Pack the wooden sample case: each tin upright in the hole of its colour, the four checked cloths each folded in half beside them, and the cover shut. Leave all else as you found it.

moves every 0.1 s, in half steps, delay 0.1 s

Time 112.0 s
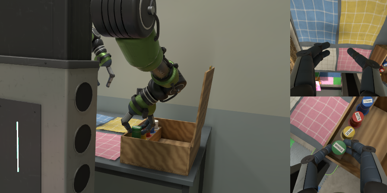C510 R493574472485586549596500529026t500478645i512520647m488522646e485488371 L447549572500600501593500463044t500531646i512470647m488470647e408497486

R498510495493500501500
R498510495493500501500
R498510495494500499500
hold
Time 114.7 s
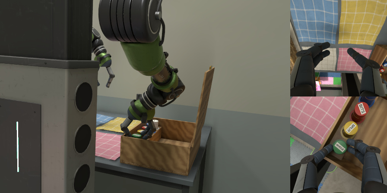C510 R493579471486588544596501527035t500478645i512529646m488531646e487490373 L446549572500600501593500463044t500531646i512470647m488470647e408497486

hold
hold
R498502495
R498496495
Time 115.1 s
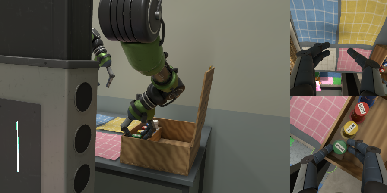C510 R493579471486588544596501527035t500478645i512529646m488531646e487490373 L446549572500600501593500463044t500531646i512470647m488470647e408497486

R497490496
R499478497
R499470497
R500464496
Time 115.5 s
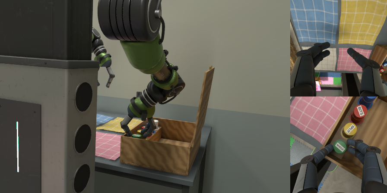C510 R493576471486588544596501527035t500478645i512529646m488531646e487489372 L446549572500600501593500463044t500531646i512470647m488470647e408497486

R498464495i500501500
R497470496
R497478496
R497488496
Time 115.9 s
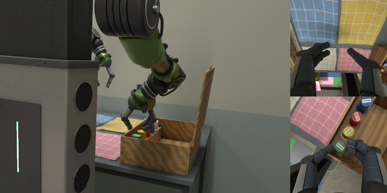C510 R493570471486589544596501527035t500478645i512529646m488531646e486487370 L446549572500600501593500463044t500531646i512470647m488470647e408497486

hold
hold
L500494500
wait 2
R487502502497506501500t500491500m500499500 L506502490500500500500
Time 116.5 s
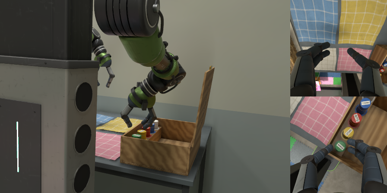C510 R493569471486589544596501527035t500478645i512529646m488531646e486487369 L446549572500600501593500463044t500531646i512470647m488470647e408497486

R476500507494512499500 L514510476
R456498514488518498500 L523522455
R438496521481524497500 L530532441500500500500
R425494525479528497500 L536536431
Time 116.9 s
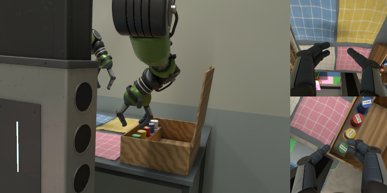C510 R488568474491591540598501518044t500469645i512529646m488530646e500488367 L449552566500600500593500463044t500531646i512470647m488470647e408499481

R418494523477532496500 L537540429498498499500
R416498524476532498500 L535542428
R416502524476532498500 L533546429
R415510526478532499500 L533550429
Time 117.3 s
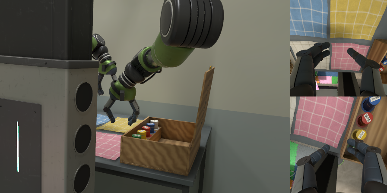C510 R477567479499596528600501500044t500469645i512529646m488530646e518492377 L456559555500600500593500464044t500531646i512470647m488470647e407501473

R415518526477532501500 L533554429
R415528526476532503500 L534558430
R416538527475532504500 L535562433
R417544525475532504500 L535564433
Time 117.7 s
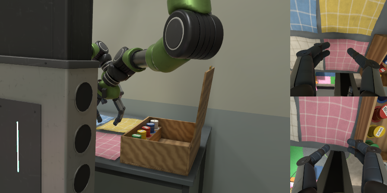C510 R464571484502599515598501482044t500469645i512529646m488530646e519498392 L462568544500600499593500464044t500531646i512470647m488470647e406502465

R419546526476532505500 L532564433
R431540521479528504500 L528556442
R446532516485522503500 L521546454
R466522508 L514528471
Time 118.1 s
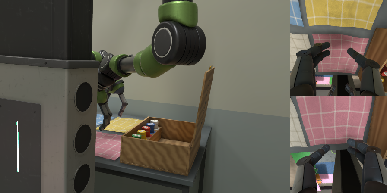C510 R452578488501600502594500466044t500469645i512529646m488530646e513501404 L467577535500600499593500464044t500531646i512470647m488470647e404502461

R481512501
hold
hold
hold
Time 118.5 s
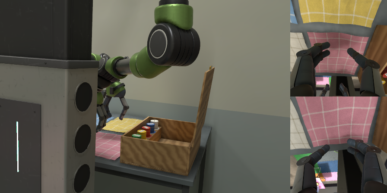C510 R450579489500600501593500464044t500469645i512529646m488530646e512501406 L468579533500600499593500464044t500531646i512470647m488470647e404502461

hold
hold
hold
R494502494 L497504496
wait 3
L499504497
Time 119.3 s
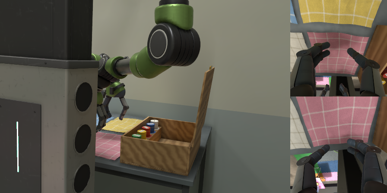C510 R450579489500600501593500464044t500469645i512529646m488530646e512501407 L467579533500600499593500464044t500531646i512470647m488470647e404502461

R496512495e474514527 L499512497e532504557
R497528496e474530527 L499528497e532520557
R497548496e473546528 L500548496e532536557
R497560496e473556528 L500562496e534544558
R496564495e473558528 L500566496e534548558
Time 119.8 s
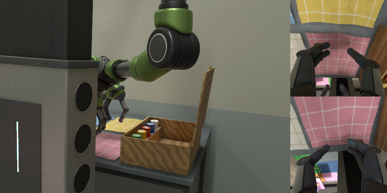C510 R450584489500600501593500464044t500469645i512529646m488530646e512507407 L467584533500600499593500464044t500531646i512470647m488470647e404508461

R496560495e476558528 L499558497e532548557
R496546495e477556524 L499544497e530546553
hold
hold
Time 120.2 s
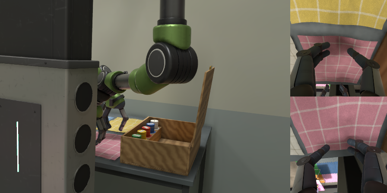C510 R450593489500600501593500464044t500469645i512529646m488530646e512515407 L467593533500600499593500464044t500531646i512470647m488470647e405516461

hold
hold
hold
hold
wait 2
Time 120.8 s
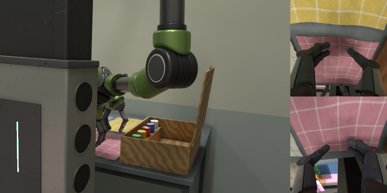C510 R450593489500600501593500464044t500469645i512529646m488530646e512516407 L467593533500600499593500464044t500531646i512470647m488470647e405516461

hold
R498506495 L500506496
R498510495498502499500 L500510496
R498516495 L501516494
R498520495 L501518494
R498522495 L501518494
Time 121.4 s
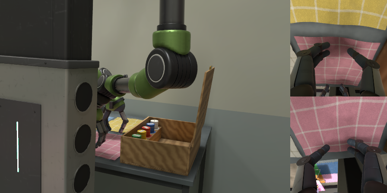C510 R450595489500600500593500464044t500469645i512529646m488530646e512516407 L468595533500600499593500464044t500531646i512470647m488470647e405516462

R498518495 L500516496502502501500
R496512495 L500512496
hold
hold
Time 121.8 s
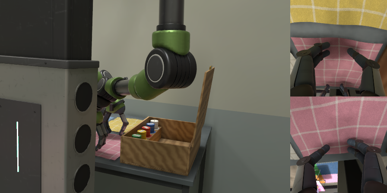C510 R450597489500600500593500464044t500469645i512529646m488530646e511516407 L468597533500600500593500463044t500531646i512470647m488470647e405516462

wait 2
R497504496 L499504497
R497506496 L499506497500498500500
R497508496498500499500 L499508497
R496510495 L499510497
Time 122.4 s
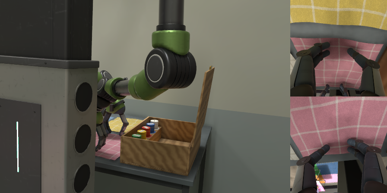C510 R450598489500600500593500464044t500469645i512529646m488530646e511516408 L468598533500600500593500464044t500531646i512470647m488470647e405516462

hold
R497508494 L499508497501500498500
hold
R498506495
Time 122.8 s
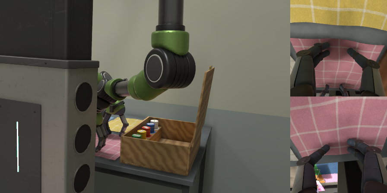C510 R450598488500600499593500464044t500469645i512529646m488530646e511516408 L468599533500600500593500464044t500531646i512470647m488470647e405516462

L500504496
hold
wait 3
R496504495 L499504497
R496506495 L499506497
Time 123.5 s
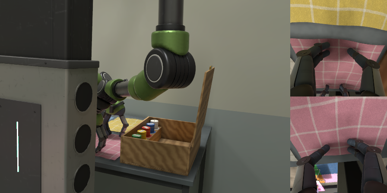C510 R451599488500600499593500464044t500469645i512529646m488530646e511516408 L468599533500600500593500464044t500531646i512470647m488470647e405516462

R496508495
hold
L500504496
R497502496500500500500t500500501
Rm500500501
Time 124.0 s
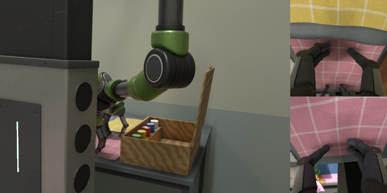C510 R450599488500600499593500464044t500469645i512530646m488530646e511516408 L468599533500600500593500464044t500531646i512470647m488470647e405516463

Ri500501501
hold
R497504496t500506500i500495500m500495500 Lt500495500i500505500m500505500
R497506496
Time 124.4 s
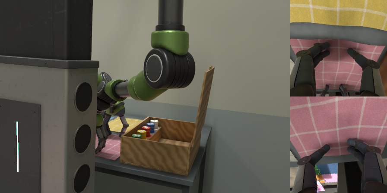C510 R450599488500600499593500464043t500470646i512529647m488529647e511516408 L468599533500600500593500464043t500530646i512470647m488471647e405516463

Rt500506500i500495500m500494500 L497506496t500495500m500506500
Rt500506500i500495500m500494500 Lt500495500i500506500m500506500
Rt500506500i500495500 L500506496t500495500m500506500
Rt500506499i500495500m500499499 Lt500495500i500506500m500506500
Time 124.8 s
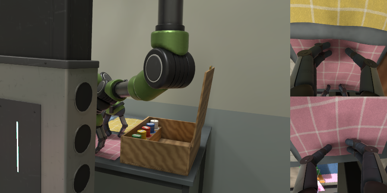C510 R450599488500600499593500464033t500476646i512523647m488528647e511516408 L468599533500600501593500464032t500524646i512472647m488477647e405516463

Rt500507499i500495500 Lt500494500i500501500m500506500
Ri500495500 L500506496t500495500m500506500
Rt500506500i500495500 Lt500495500m500506500
Rt500505500i500494500 Lt500494500m500506500
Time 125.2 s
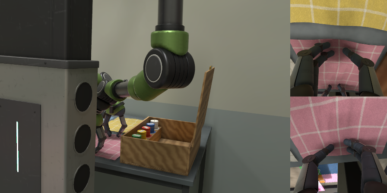C510 R451599489500600499593500464025t500482645i512520647m488528646e511516408 L468599533500600501593500464023t500517646i512471647m488484647e405516463

Rt500505500i500499500 Lt500494500m500506500
Rt500506500 Lt500494500m500506500
Rt500505500 Lt500494499m500507499
Rt500506499 Lt500494500m500502499
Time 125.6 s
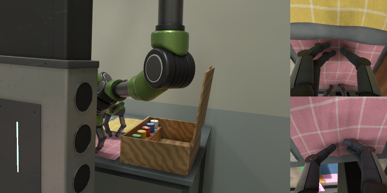C510 R450599489500600500593500464021t500486646i512520647m488528646e511516408 L468599533500600500593500464014t500510646i512472647m488487648e405516463

Rt500504499 Lt500495500
Rt500504498i500496499m500498500 Lt500495500
Rt500506497i500493498m500495499 Lt500495500
Rt500507497i500492498m500494499 Lt500498499i500504499m500503499
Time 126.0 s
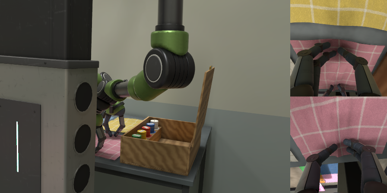C510 R450599489500600500593500464015t500490645i512518646m488526646e511516408 L468599533500600500593500464007t500504646i512471647m488488647e405516463

Lt500496497i500507498m500506498
Rt500504499 Lt500494496i500509498m500508497
Ri500498500m500497500 Lm500506498
Rt500502500i500498500 Lm500504499
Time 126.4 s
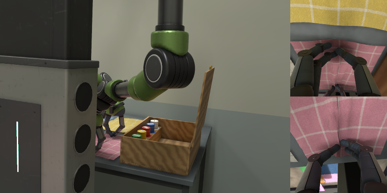C510 R450600489500600499593500464004t500496642i512512645m488523646e511516408 L468600533500600500593500464000t500500643i512477646m488492645e405516463

Rm500497500 Lt500501502i500503501m500502501
Rt500502500i500498500 Lm500503501
Rm500496500 Li500503501
Ri500498499m500496499 Li500504500m500505500
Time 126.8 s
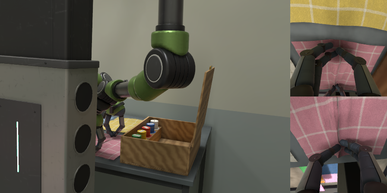C510 R451600489500600499593500464001t500498643i512511645m488521646e511516408 L468599533500600500593500464000t500502645i512479647m488493647e405516463

Rt500502500i500498499 Li500505500m500506499
Ri500497499m500496499 Lt500499500i500505500
Li500505500m500502499
Li500505500
Rt500502499 Li500505500
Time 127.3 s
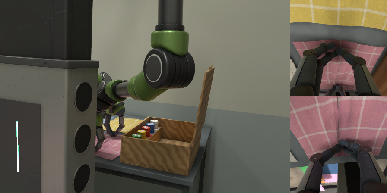C510 R450600489500600499593500464000t500499643i512511645m488519645e511516408 L468599533500600500593500464000t500502646i512484647m488493647e405516463

Rm500498500 Li500505500
Rt500508496i500491497m500493498 Li500503500
Rt500516491i500485494m500486495 Lt500493496i500507497m500507497
Rt500517489i500483493m500485494 Lt500484491i500513494m500514493
Rt500517489m500487495 Lt500478485i500519491m500520489
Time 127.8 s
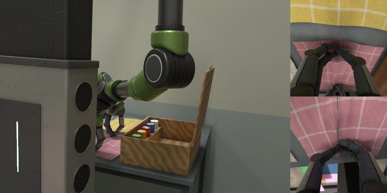C510 R450600489500600499593500464000t500500642i512510645m488515644e511516408 L468599533500600500593500464000t500500644i512488646m488494647e405516463

Lt500479486i500515493
Ri500484493 Lt500482488
hold
hold
Lm500518491
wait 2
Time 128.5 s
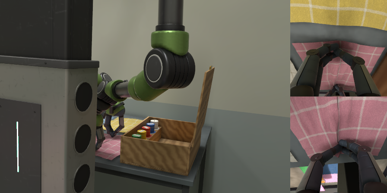C510 R451600489500600499593500464000t500501642i512509645m488514644e511516408 L468600533500600500593500464000t500496642i512492644m488496646e405516463

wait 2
Rt500516490i500485493 Lt500484490i500512495m500517492
Rt500502497i500496497m500497499 Lt500498497i500502499m500504497
Rt500479503i500514501m500512502 Lt500519503i500484502m500483501
Rt500466504i500521502m500521503 Lt500538503i500478502m500474501
Rt500467504i500527502m500521502
Rt500475501i500522501m500516501 Lt500526501i500480501m500475500
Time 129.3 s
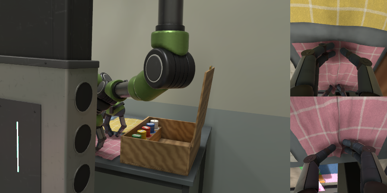C510 R450599489500600499593500464036t500474645i512526646m488529646e511516408 L468599533500600500593500464032t500525645i512475646m488477646e405516463

Rt500483500i500517500m500511501 Lt500516500i500484501m500480500
Rt500488499i500512499m500509500 Lt500508500i500486500m500483499
Rt500497500i500509500 Lt500504500i500489500m500488499
Rt500502500i500502500m500502500 Lt500500501m500495500
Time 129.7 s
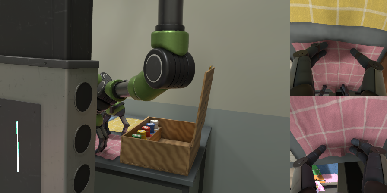C510 R450599489500600499593500464065t500457645i512542646m488537646e511516408 L468600533500600500593500464063t500540645i512462646m488457646e405516463

Rt500512499i500491500m500492500 Lt500498500m500504501
Rt500520496i500482498m500485498 Lt500492499i500505500m500508501
Rt500525494i500477497m500479496 Lt500483496i500514499m500515499
Rt500517496m500483497 Lt500476493i500522497m500522497
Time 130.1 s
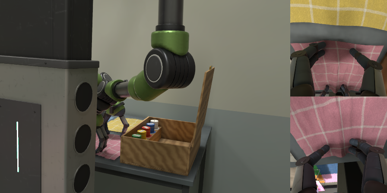C510 R451600488500600499593500464032t500477642i512527645m488525644e511516408 L468599533500600500593500464052t500532644i512465646m488460646e405516463

Rt500486503i500509502m500512502 Lt500482495
Rt500480505 Lt500514503i500492501m500496501
Rt500483504 Li500485503
Ri500509501m500510501
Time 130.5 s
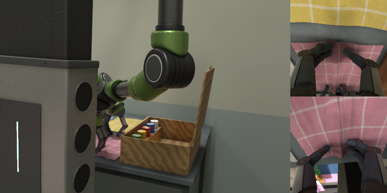C510 R450599489500600499593500464050t500465645i512532646m488532646e511516408 L468600533500600500593500464043t500530644i512471645m488470645e405516463

Ri500507501m500507501 Li500491501m500493501
Rt500498500i500506501m500506501 Li500493501m500495501
Ri500506501 Li500493501m500496501
Lm500496501
Li500494501
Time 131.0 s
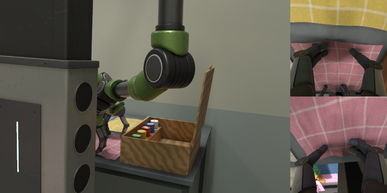C510 R450599489500600499593500464057t500462645i512536647m488536647e511516408 L468599533500600500593500464056t500537645i512465647m488464647e405516463

Li500494501
hold
Lm500496500
Rt500501500
hold
Li500494500m500498500
Lm500499500
Lm500500501
hold
